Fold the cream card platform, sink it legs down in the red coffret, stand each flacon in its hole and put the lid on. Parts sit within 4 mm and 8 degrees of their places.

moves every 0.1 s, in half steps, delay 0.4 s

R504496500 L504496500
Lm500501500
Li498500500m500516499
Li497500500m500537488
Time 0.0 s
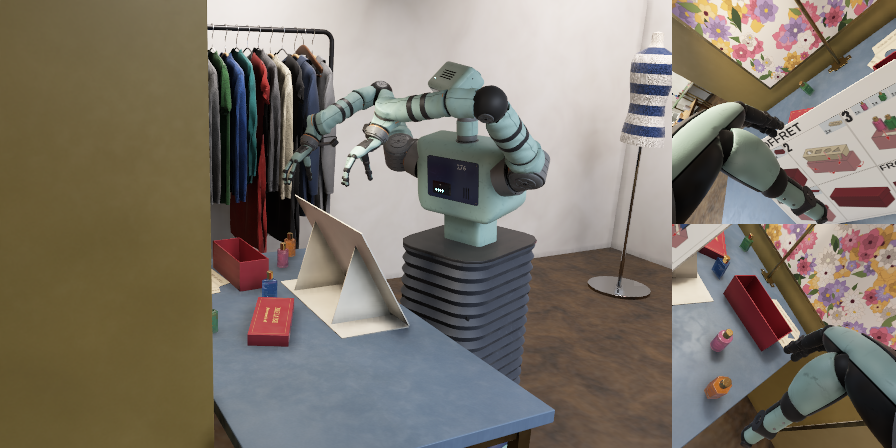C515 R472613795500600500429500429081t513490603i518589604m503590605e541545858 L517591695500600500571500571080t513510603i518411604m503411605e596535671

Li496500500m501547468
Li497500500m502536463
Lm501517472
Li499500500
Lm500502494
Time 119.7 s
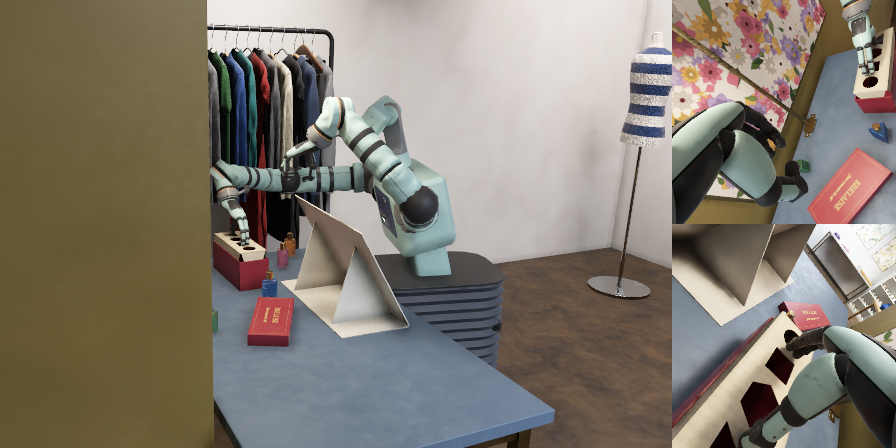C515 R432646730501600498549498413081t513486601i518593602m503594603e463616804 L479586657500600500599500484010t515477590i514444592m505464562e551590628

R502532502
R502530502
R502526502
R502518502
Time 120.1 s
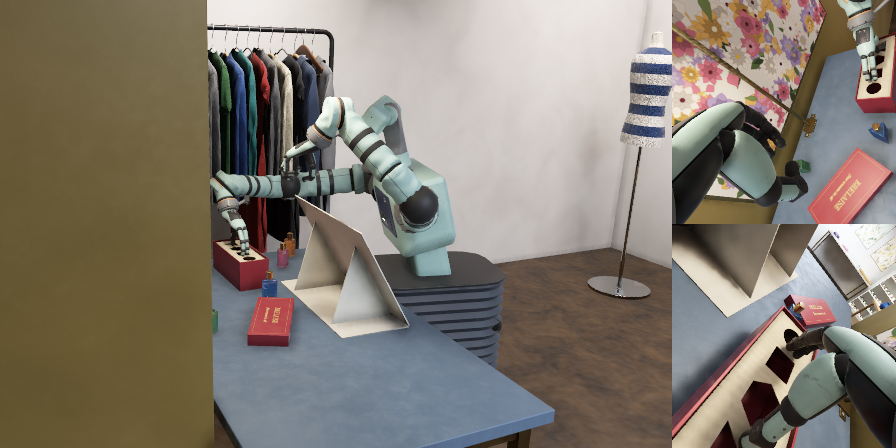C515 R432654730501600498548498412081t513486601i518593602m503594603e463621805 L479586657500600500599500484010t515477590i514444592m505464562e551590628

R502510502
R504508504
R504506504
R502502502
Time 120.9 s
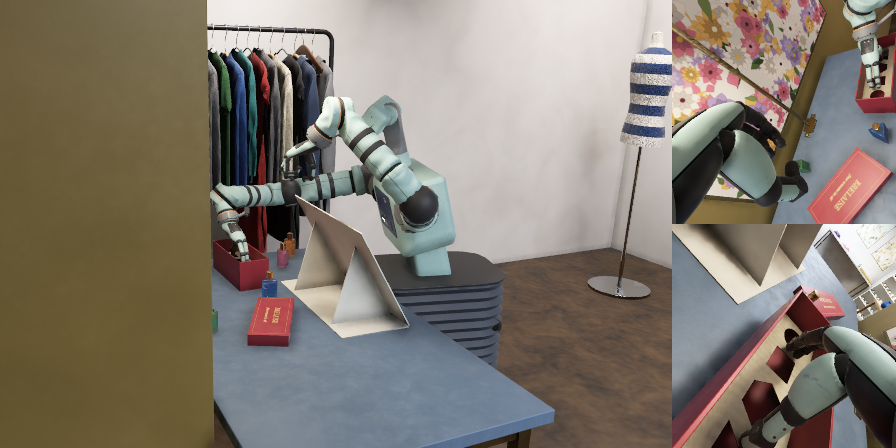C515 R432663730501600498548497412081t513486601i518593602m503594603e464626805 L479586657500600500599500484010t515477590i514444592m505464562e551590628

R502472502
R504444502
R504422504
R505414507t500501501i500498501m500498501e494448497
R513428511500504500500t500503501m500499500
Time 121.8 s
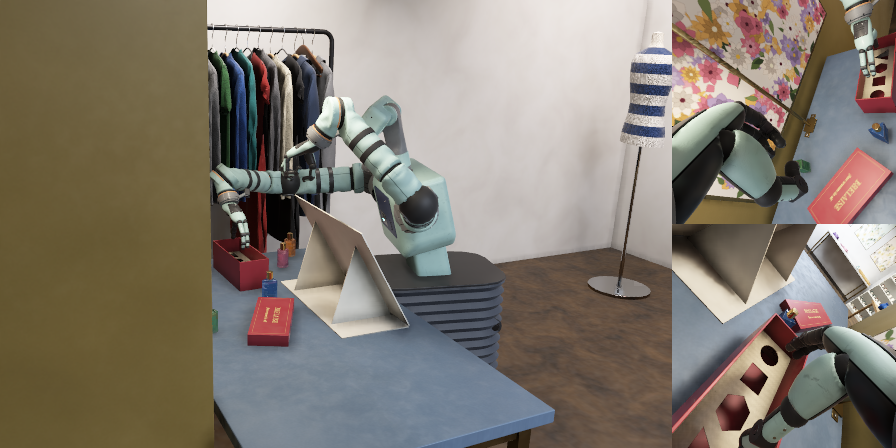C515 R432646730501600498548498412081t513486602i518592603m504592604e463617806 L479586657500600500599500484010t515477590i514444592m505464562e551590628

R537494534500520498500t500503501i500495501m500495500
R537496534500520500500t500505501i500496500m500495500
R535496533500520498500t500507500i500497499m500493500
R535494531500520498500t500510500i500495499
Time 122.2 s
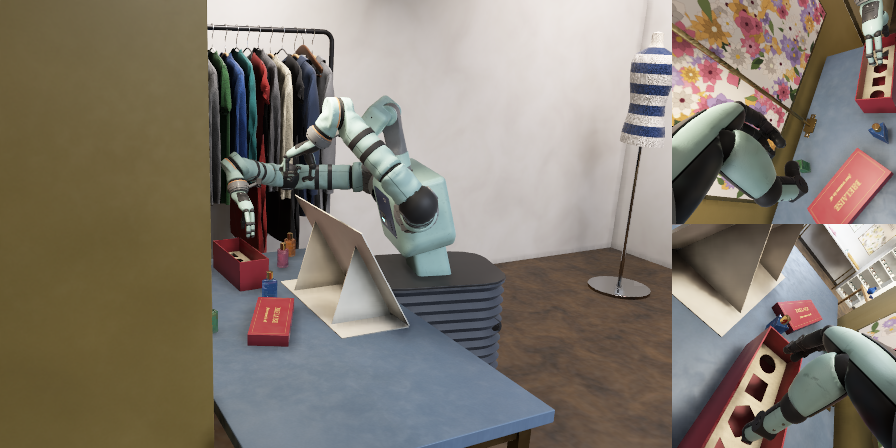C515 R438640735500600498536498407081t513492604i518588605m504587605e462615816 L478586657500600500599500484010t515477590i514444592m505464562e551590628

R537494532502522498500t500505499m500493500
R537496534502522498500t500504500i500493499
R535494533500520500500t500506500i500497499m500493500
R535494533500520500500i500497500
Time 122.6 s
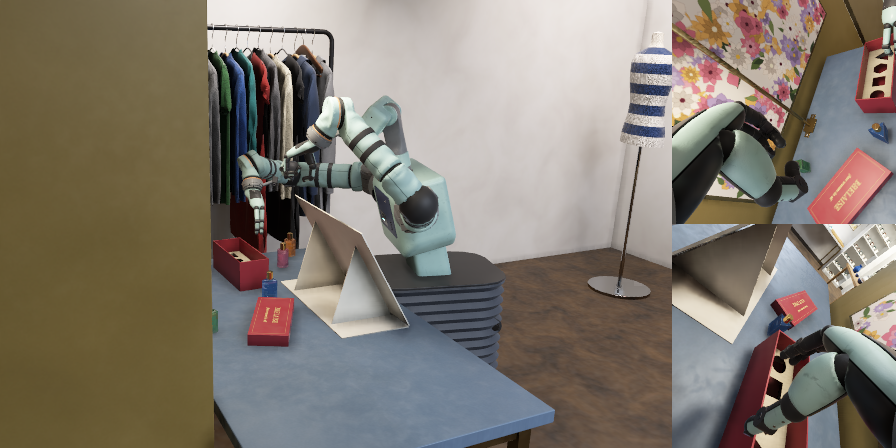C515 R445640742500600499520499402070t513498605i518579607m504581605e464615830 L479586657500600500599500484010t515477590i514444592m505464562e551590628

R535494533500520498500t500507500i500495500m500493500
R533498531502520498500t500510500m500493500
R530502527502520500500t500506500i500493500m500493500
R526518523500516500500m500495500
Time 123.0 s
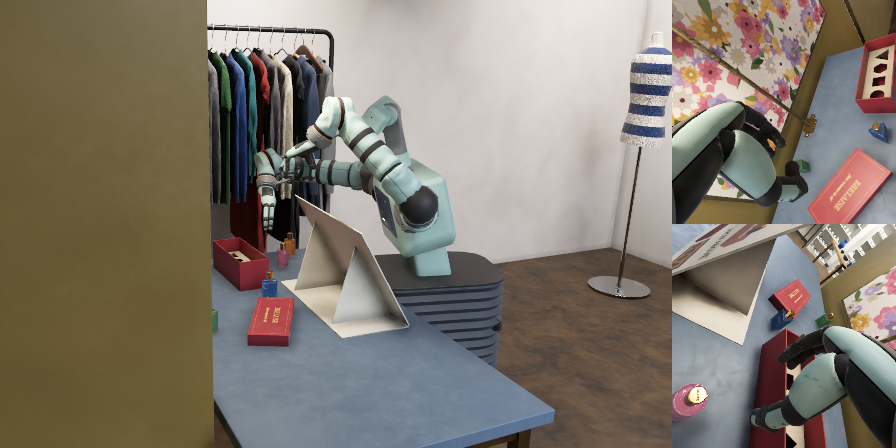C515 R453639749499600499504499400056t513505605i518572605m504574605e467612841 L479586657500600500599500484010t515477590i514444592m505464562e551590628

R522534520500510498500t500503500i500495500m500495500
R513542513t499503500i500496500m500496500
R506542505t500501500i500499500m500499500
R502526502500500500500t500509498i500493499m500497499
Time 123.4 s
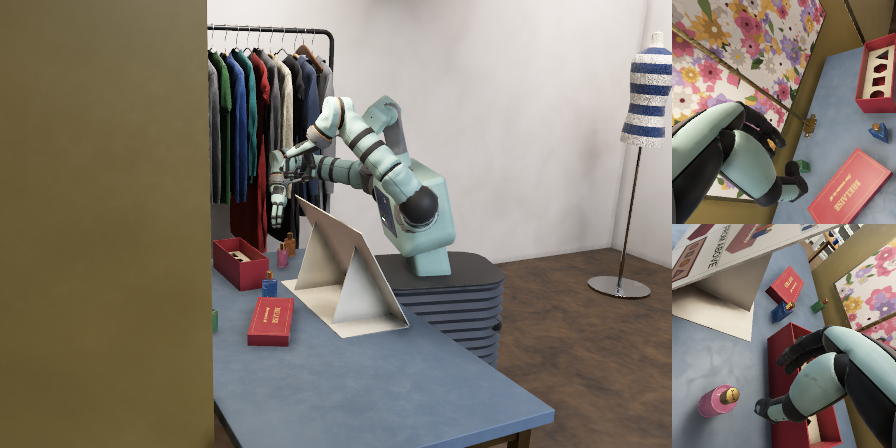C515 R460640756499600500488500401040t513513605i517566605m504566605e471609849 L479586657500600500599500484010t515477590i514444592m505464562e551590628

Rt500502500i500499500m500499500
Rt500506499i500495499m500497499
R502496500t500498500i500502500m500500501
R502500500t500498500m500501500
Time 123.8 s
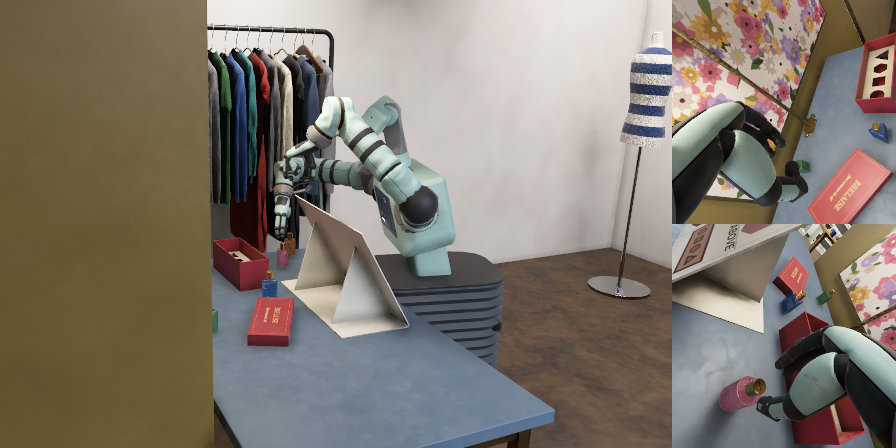C515 R462649758500600500485500401034t513516605i517562605m504562605e472614853 L478586657500600500599500484010t515477590i514444592m505464562e551590628

R502514498
R502530496
R502534498
R502530500
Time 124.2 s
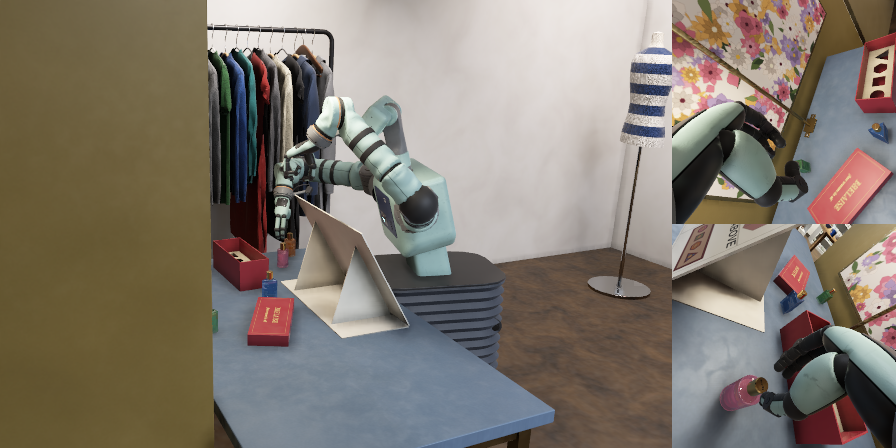C515 R462650758500600500485500401027t513520604i517559605m504560605e473614853 L479586657500600500599500484010t515477590i514444592m505464562e551590628

R502516502
R502504502
hold
Rt500502500i500498500m500498500
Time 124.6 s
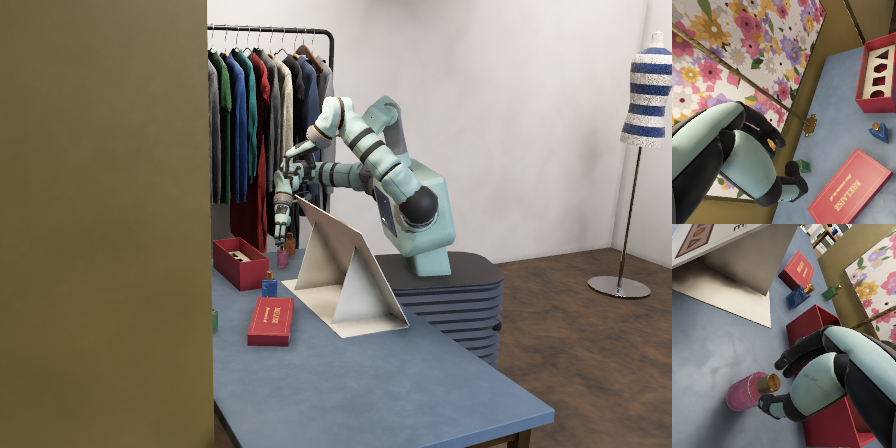C515 R462656757500600500485500401031t513518604i517561605m504561605e472618853 L478586657500600500599500484010t515477590i514444592m505464562e551590628

Rt500508500i500492500m500492500
Rt500511500i500489500m500489500
Rt500510500i500489500m500489500
Rt500502500i500498500m500499500
Rt501506498i500497498m500501499
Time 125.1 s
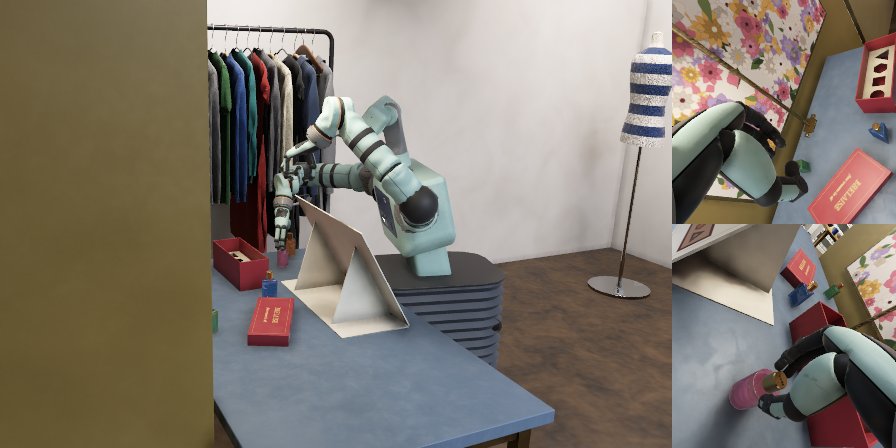C515 R462658757500600500485500401029t513519604i517560605m504560605e473620853 L479586657500600500599500484010t515477590i514444592m505464562e551590628

Rt501512495i500493496m500500498
hold
Rt501512496i499490497m500497499
Rt502510497
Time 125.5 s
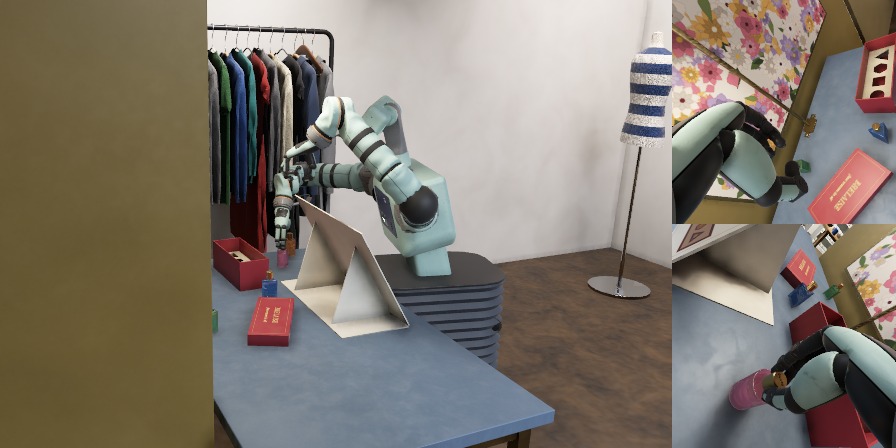C515 R462658757500600500485500401014t513525605i518553606m504551605e473620853 L479586657500600500599500484010t515477590i514444592m505464562e551590628

Ri499489497
hold
Rt502511497
R502492500
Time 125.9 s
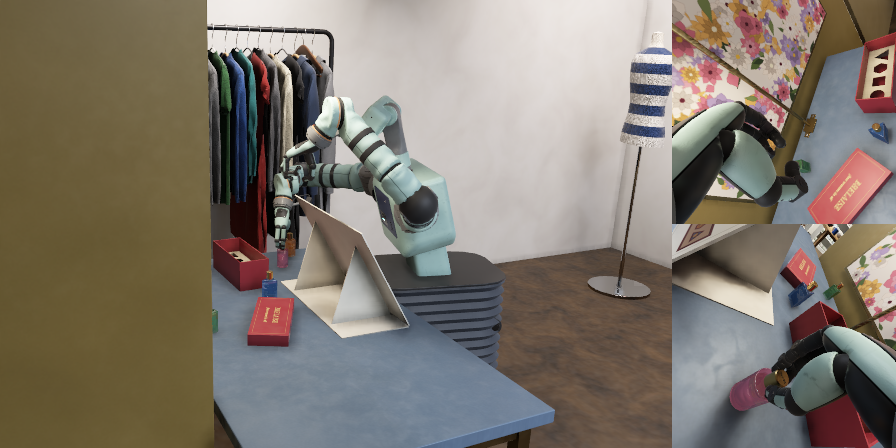C515 R462658757500600500485500401011t512528603i518553605m504551604e473620853 L478586657500600500599500484010t515477590i514444592m505464562e551590628

R502470500
R502446500
R499426492
R492416477498500502500
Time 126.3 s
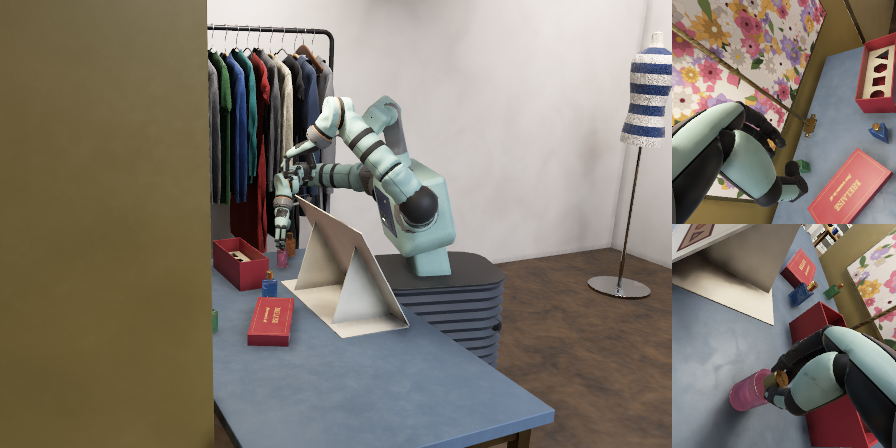C515 R462658757500600500485500401011t512528603i518552605m504550604e473620853 L478586657500600500599500484010t515477590i514444592m505464562e551590628

R482426452495500510500
R473442429493500515500
R468454415490502517500
R466460410488502517500
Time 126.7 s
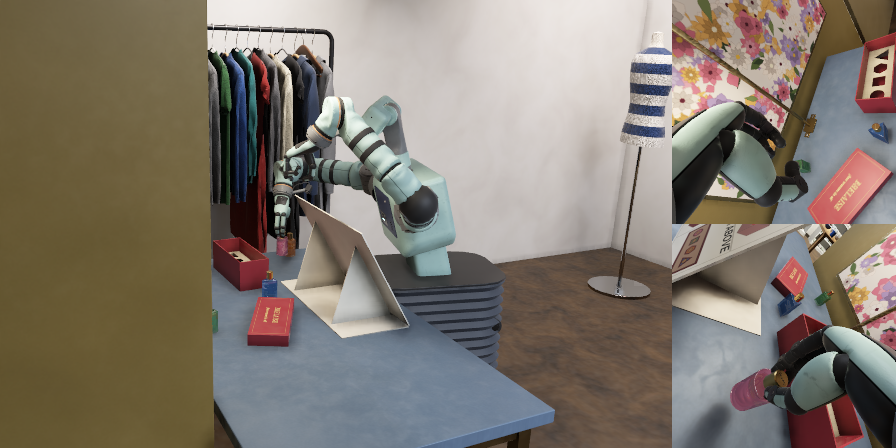C515 R462645755500600500485500401011t512528604i518552605m504550604e472613851 L479586657500600500599500484010t515477590i514444592m505464562e551590628

R466464412488500517500
R466466412490500519500
R468472415490500519500
R471484423490500517500
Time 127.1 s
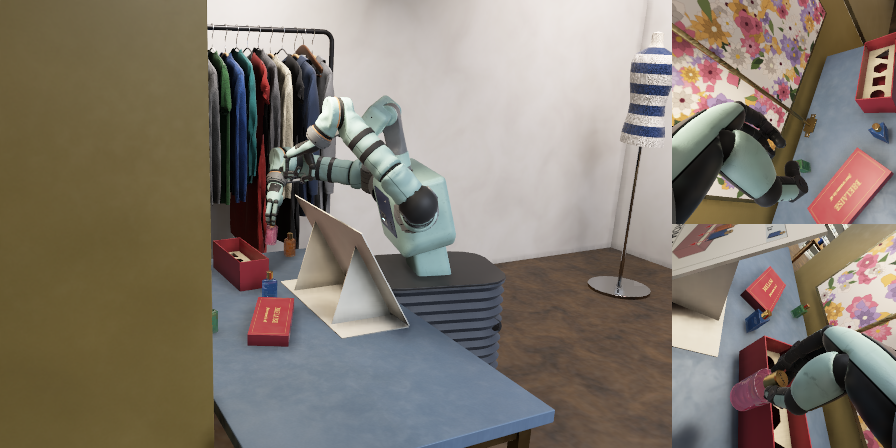C515 R455634739489599495485493401011t512528604i518552605m504550604e466607838 L478586657500600500599500484010t515477590i514444592m505464562e551590628

R482510454493500511500
R495532485
R500524500
R502506504
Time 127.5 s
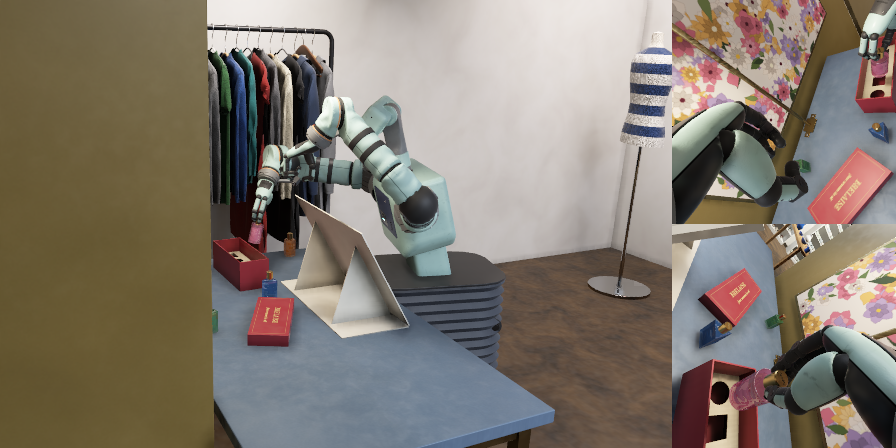C515 R447627719478597488487485402011t512528604i518552605m504550604e462606820 L479586657500600500599500484010t515477590i514444592m505464562e551590628

hold
Rt503511497
R502500502498500500500
R502516502496500502500
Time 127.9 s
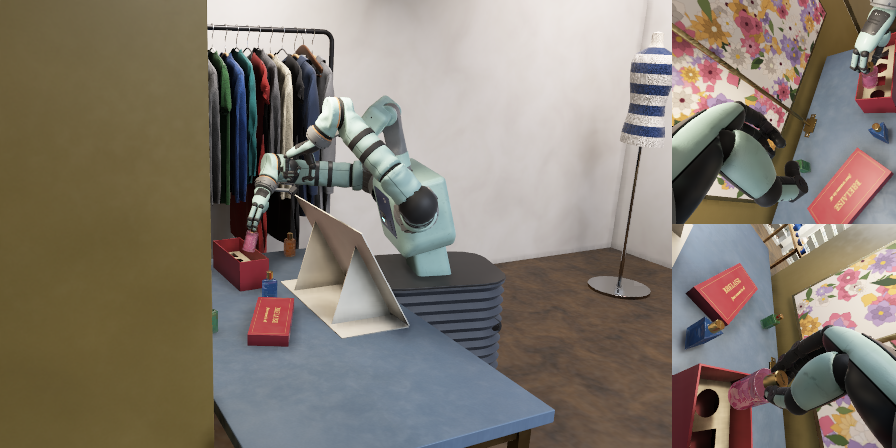C515 R445632714474596486487483402011t512528604i518552605m504550604e462610815 L478586657500600500599500484010t515477590i514444592m505464562e551590628

R502532504494500503500
R502540504
R502542502
R502540500
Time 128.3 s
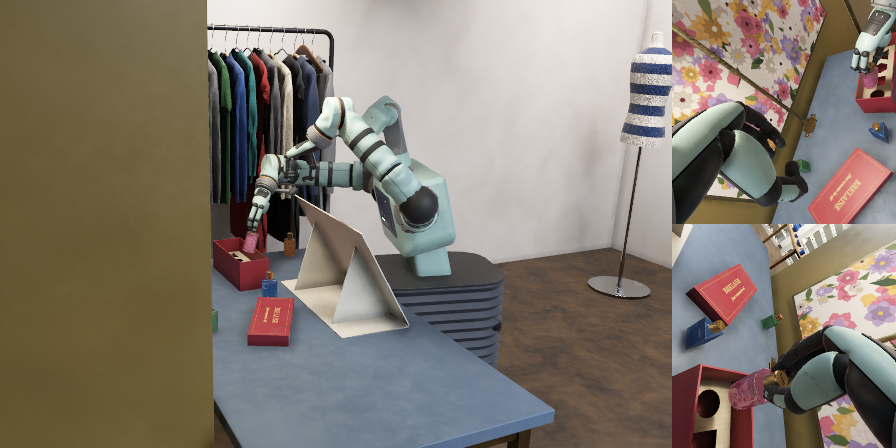C515 R445633714474595485487482403011t513528604i518552605m504550604e462610815 L479586657500600500599500484010t515477590i514444592m505464562e551590628

R502532502
R504520502
R504510504
R505504507
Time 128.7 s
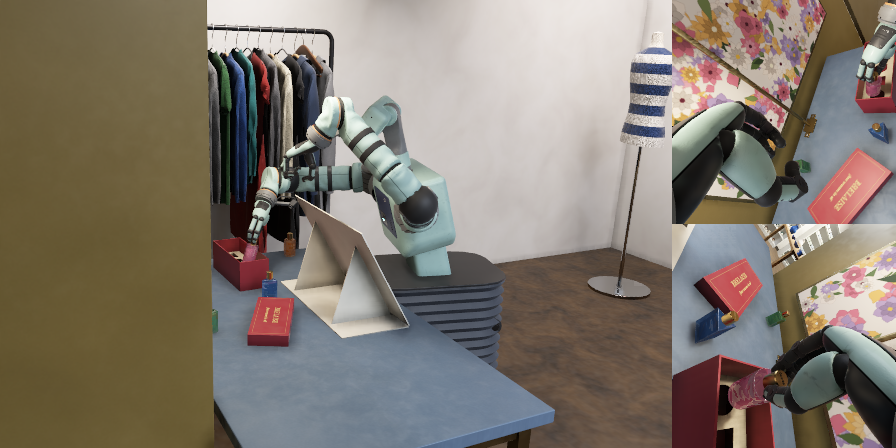C515 R445643714473595483488479403011t513528604i518552605m504550604e462617817 L478586657500600500599500484010t515477590i514444592m505464562e551590628

R509498509
R512496505
hold
R502498500500500496500
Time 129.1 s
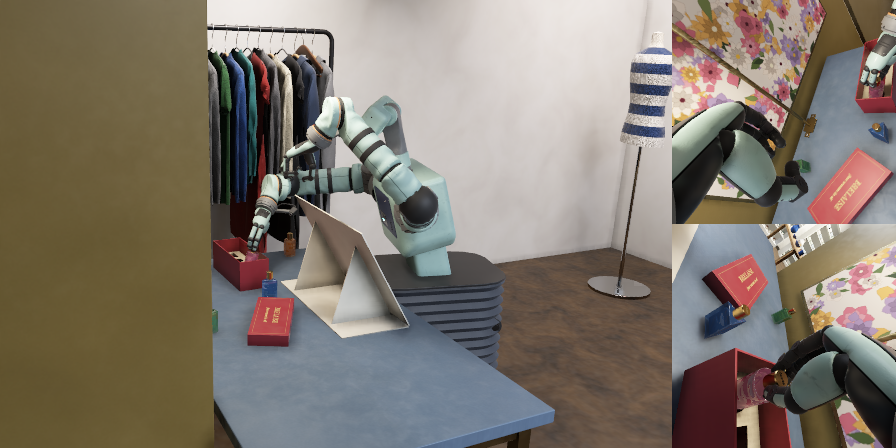C515 R445647715473595483487479403011t513528604i518552605m504550604e463621817 L478586657500600500599500484010t515477590i514444592m505464562e551590628

R498500500503500492500
R492502497505500488500
R488504495509500485500
R488506495509500485500
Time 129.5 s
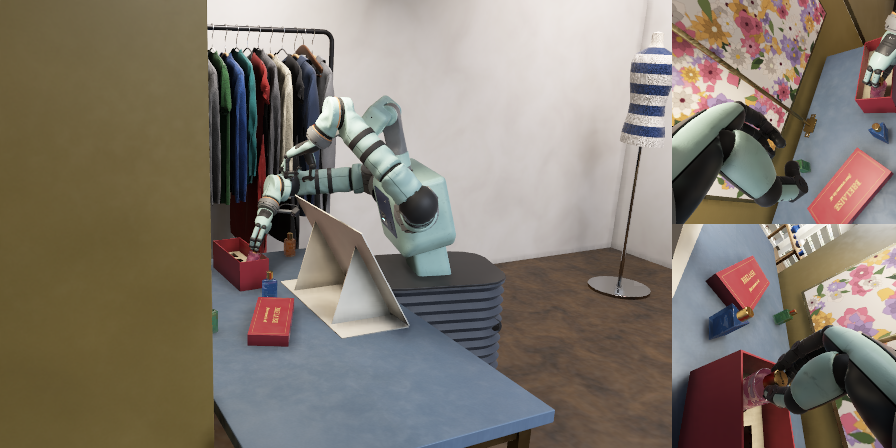C515 R446648715473595483487479403011t513528604i518552605m504550604e463622818 L479586657500600500599500484010t515477590i514444592m505464562e551590628

R490506497507500487500t502512496i499489496m500497499
R496504500
hold
hold
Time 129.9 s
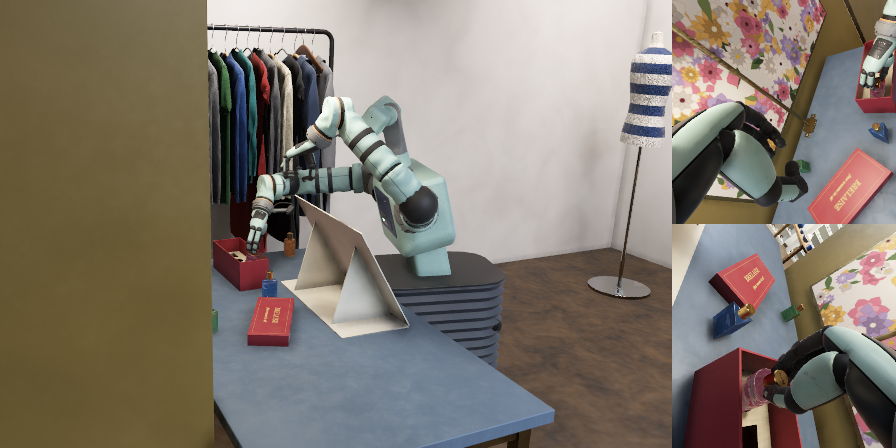C515 R444649714483598489486486402011t513528604i518552605m504550604e462620815 L478586657500600500599500484010t515477590i514444592m505464562e551590628

R498504500503500492500
R492512497507500485500
R490516497507500487500
R494518499505500490500
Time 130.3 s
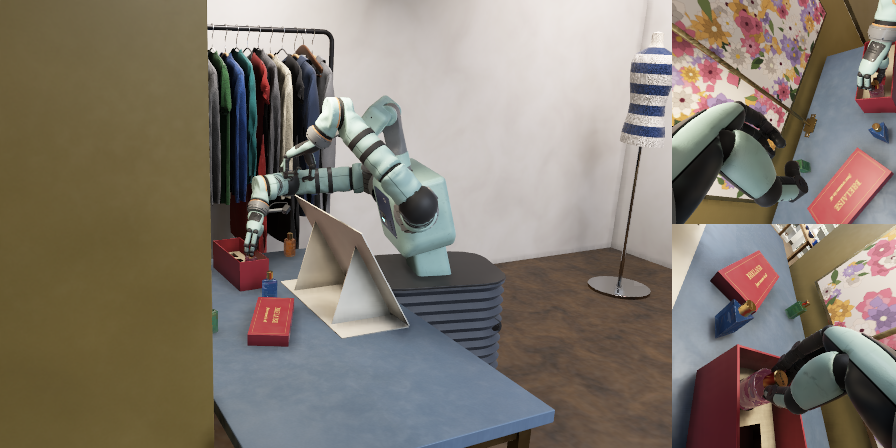C515 R443650714488599491485489402011t513528604i517552605m504549604e462619812 L478586657500600500599500484010t515477590i514444592m505464562e551590628

R498516500503500494500
R502512502
R502508504
R502502502
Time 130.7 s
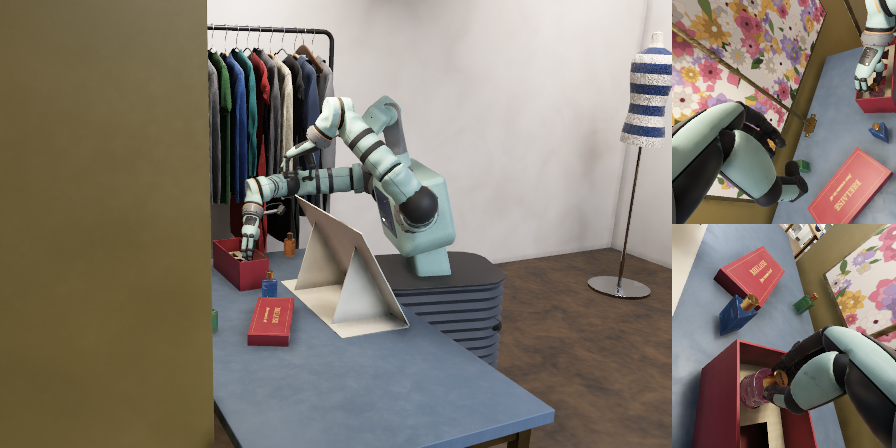C515 R442654713497600496485495401010t513528604i517552605m504549604e463620809 L478586657500600500599500484010t515477590i514444592m505464562e551590628

R502498502
R502498502
hold
hold
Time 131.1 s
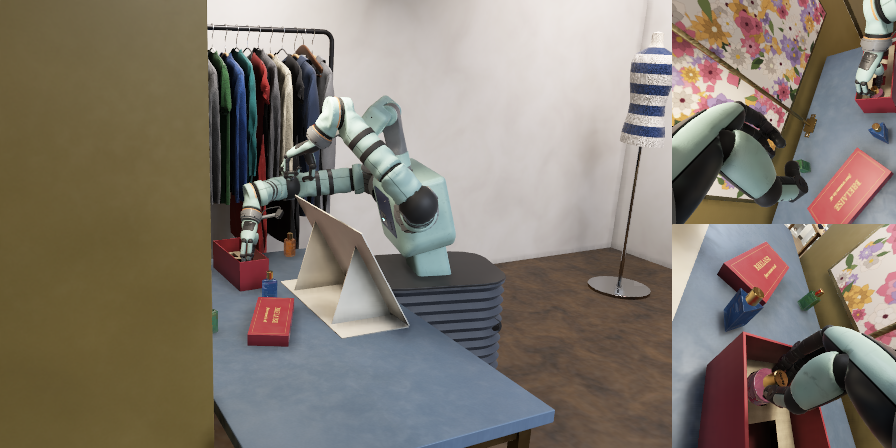C515 R442657713499600497485496401010t513528604i517552605m504549604e463622808 L479586657500600500599500484010t515477590i514444592m505464562e551590628

Rt501506499i500494499m500499500
R502496502t500499500i500499500m500499500
Ri500501500m500501500
Rt500499500i500502500m500502500
Rt500499500i500502500m500503500
Rt500497500i500503500m500503500
Rm500503500
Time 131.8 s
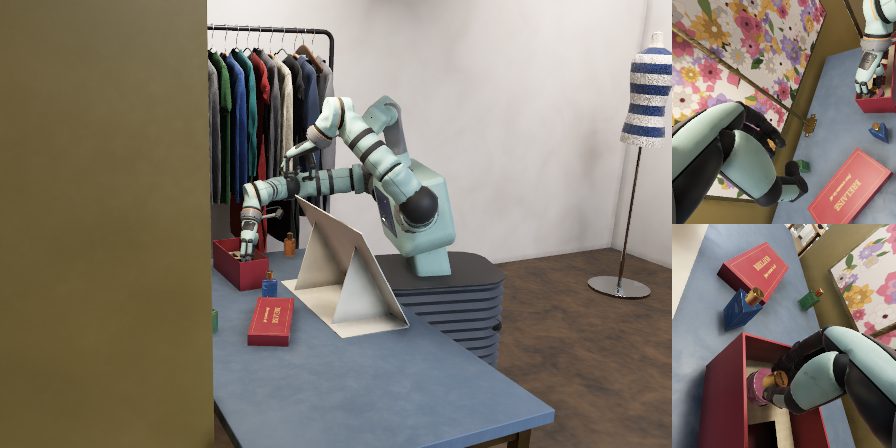C515 R442657713499600497485496401012t513526604i518553606m503550604e463622808 L479586657500600500599500484010t515477590i514444592m505464562e551590628

Rt500497500m500503501
Rt500498500m500503501
Rt500498500m500503501 Lt500504504i499493503m500499504
Lt500519512i498476507m499490520
Lt499538509i501458502m498460534
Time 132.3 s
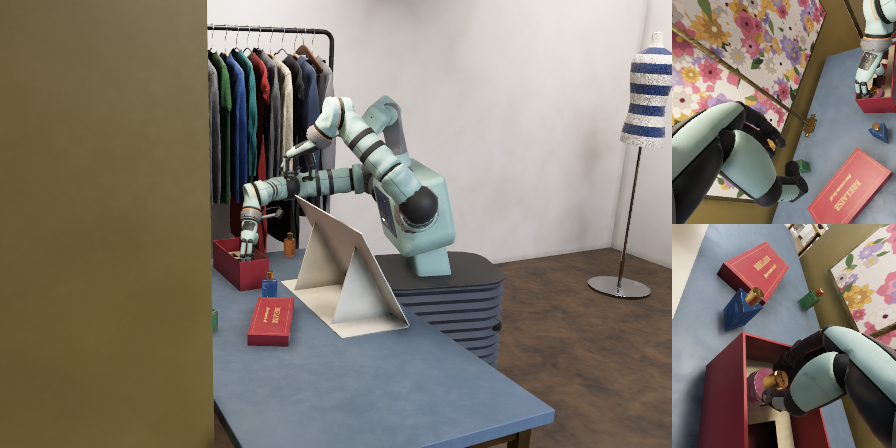C515 R442657713499600497485496401019t513523604i518557605m503554604e463622808 L478586657500600500599500484010t515477590i514444592m505464562e551590628

Rm500501500 Lt498548495i503458496m498434526
Lt497535489i502469491m499435508
Lt498519488i504485493m500459494
Lt500507494
Lt500503497i502498499
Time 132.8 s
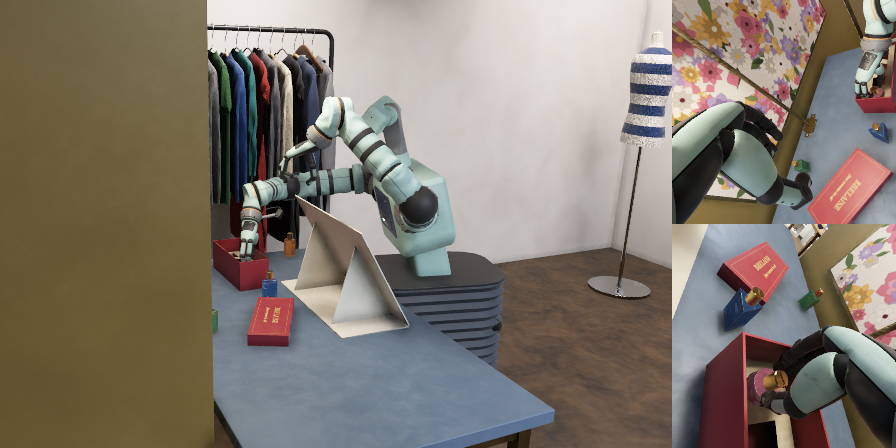C515 R442657713499600497485496401023t513522604i518557605m503557605e463622808 L478586657500600500599500484044t515494602i513421599m504454583e551590628

R502492502
R502470502 Lt500501499
R504446504
R507430515
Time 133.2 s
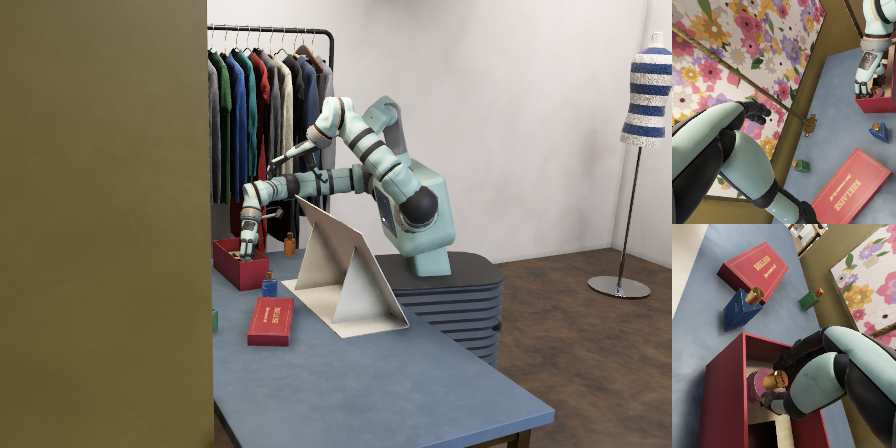C515 R442657713499600497485496401023t513521604i518557605m503557605e463622808 L478586657500600500599500484080t512530590i517391590m503391592e551590628

R511426531502496500500t500499500i500501500m500501500
R522446562502490500500
R532472589500488498500t500498500i500502500m500501500
R534486602502486498500t500499500i500501500
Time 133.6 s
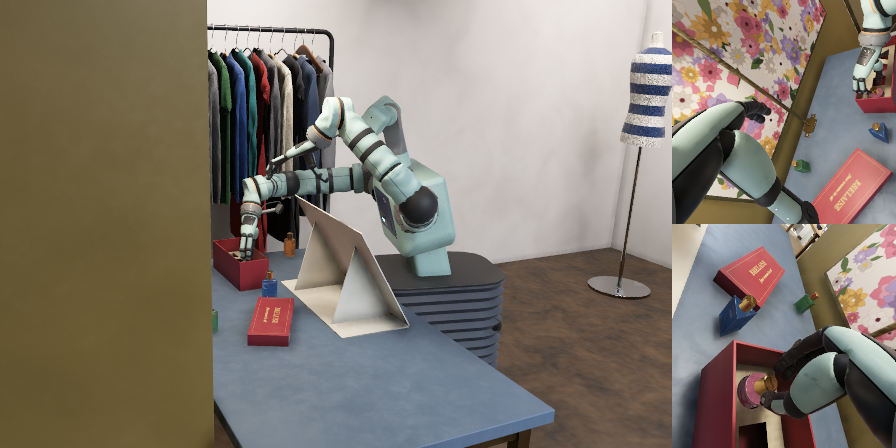C515 R442651713498600496485496401023t513521604i518557605m503557605e463618808 L478586657500600500599500484080t513531589i518390590m503390591e551590628

R534492604502484498500t500499500i500501500m500501500
R534494604502486498500
R536494602504486498500t500499500i500501500m500501500
R536494602504484496500
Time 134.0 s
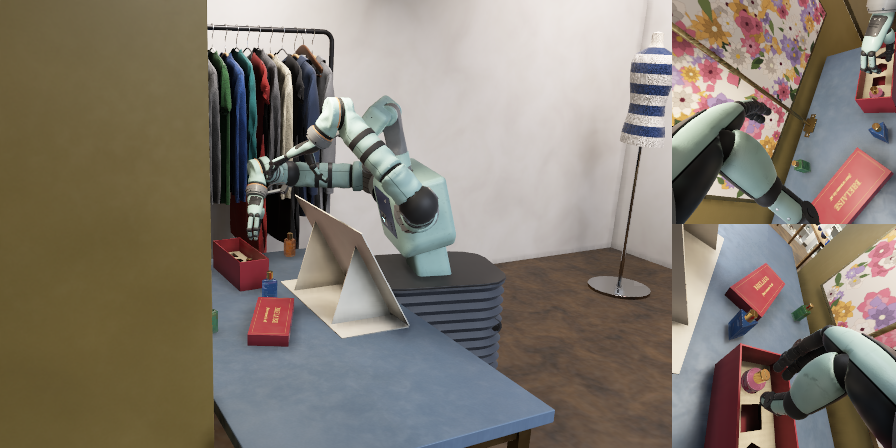C515 R446640725498600497490497401025t513521604i518558605m503558605e462613820 L479586657500600500599500484080t513531589i518390590m503390591e551590628

R536494604502484496500t500498500i500501500m500501500
R534492604502486498500
R534492602504486498500i500501500m500501500
R533494596504486496500m500501500
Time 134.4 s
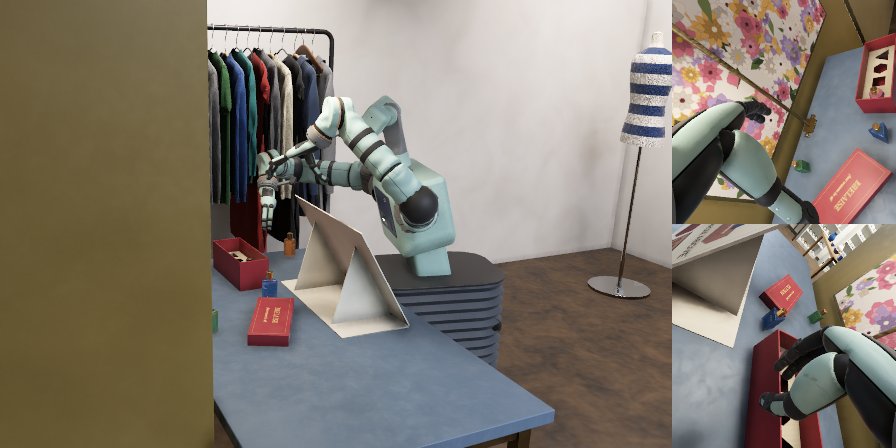C515 R453639748498600498501498400027t513520604i518559605m503559605e467613841 L478586657500600500599500484080t513531589i518390590m503390591e551590628

R530494587502486496500
R524496567502490498500
R516498544502494498500
R508498521
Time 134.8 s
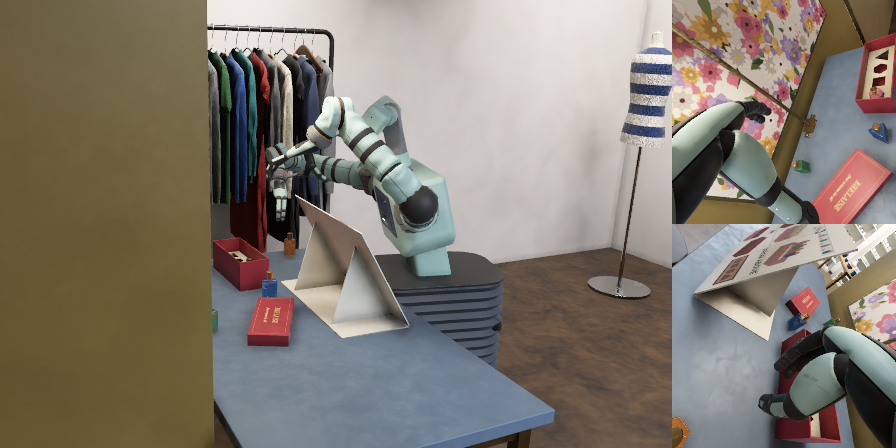C515 R461638770498600499511499401029t512518604i518560606m503560605e478611861 L478586657500600500599500484080t513531589i518390590m503390591e551590628

R503498506
R502498502
hold
hold
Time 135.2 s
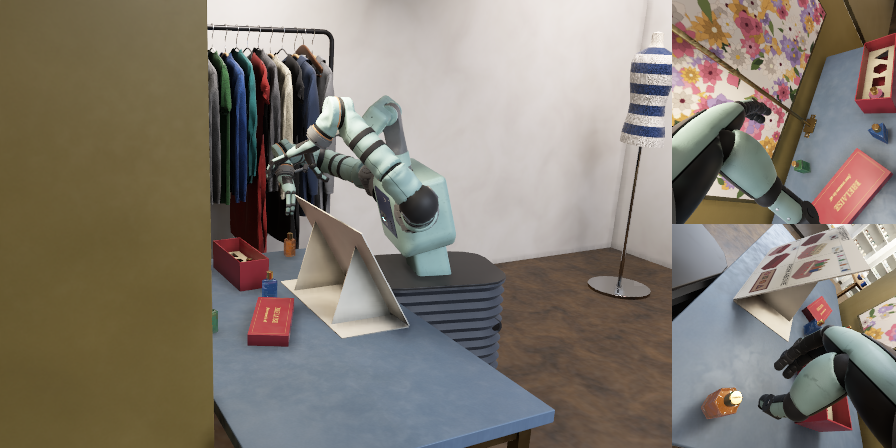C515 R466637785499600500519500402030t512518604i518561606m503561605e489608872 L479586657500600500599500484080t513531589i518390590m503390591e551590628

L500498502502500500500
L488504501506500499500
L472512501511498495500e478502502
L458522502515498491500e474500503
L446528501517496492500e463498507
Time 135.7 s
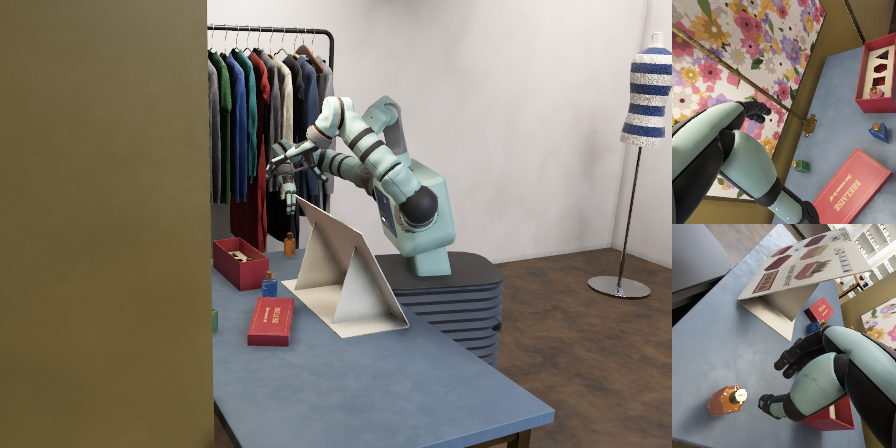C515 R466637786500600500519500402030t512518604i518561606m503561605e489607873 L478586657500600500599500484080t513531589i518390590m503390591e551590628

L434534500517494492500e461500508
L426542501517490492500e457494512
L420548498515488491500e452492516
L417550490511484493500e448484521
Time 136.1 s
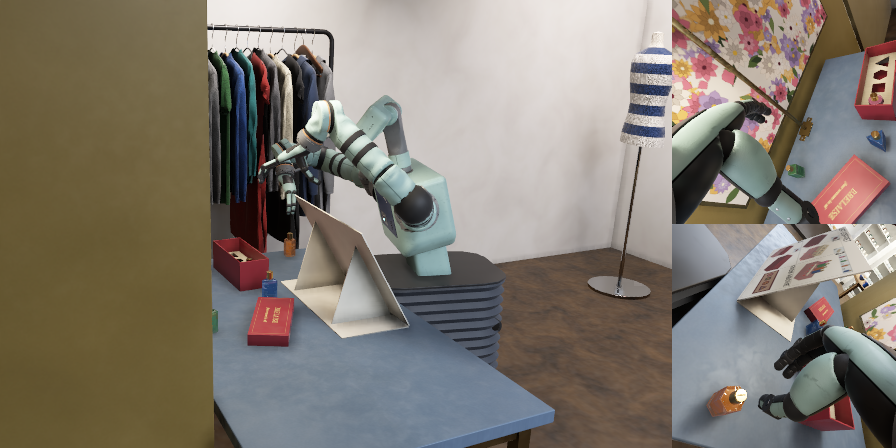C515 R466637786500600500519500402030t512518604i518561606m503561605e489607873 L472589658504600508599497484080t513531589i518390590m503390591e547590628

L419550482503480494500e449478525
L424544471496478498500e453476528
L432536459490478501500e459472530
L443526448484478504500e465470531
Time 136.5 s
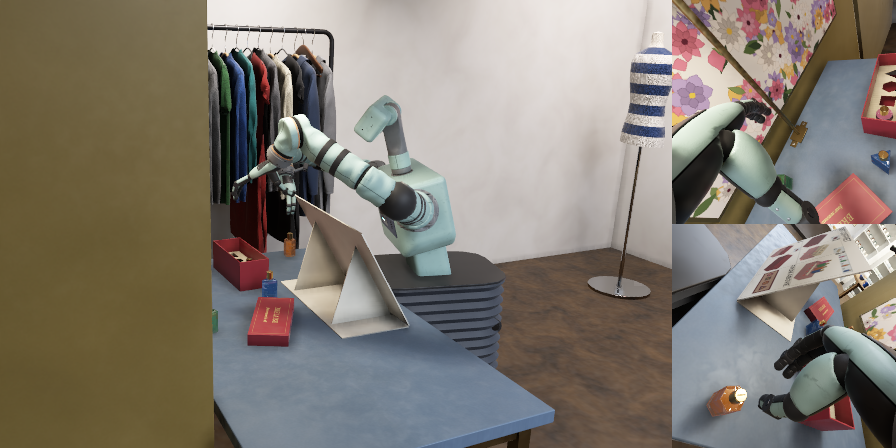C515 R466637786500600500519500402030t512518604i518561606m503561605e489607873 L456599658511597522599491490080t513531589i518390590m503390591e538588631

L453512441479478508500e473468530
L464498436477478510500e477470528
L474486439477480510500e481472526
L483482446479484510500e486478521
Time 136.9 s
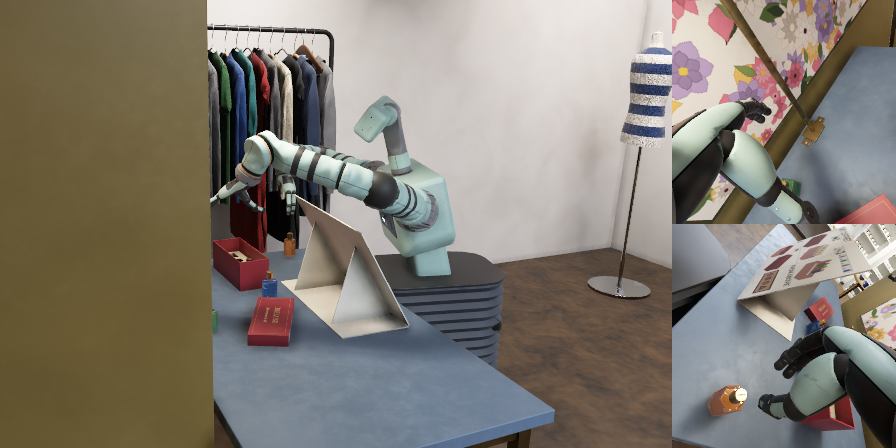C515 R466637786500600500519500402030t512518604i518561606m503561605e489607873 L438610651512597523599486506080t513531589i518390590m503390591e528583637

L490480459483490508500e490484517
L497484474487494505500e491490513
L499492488
hold
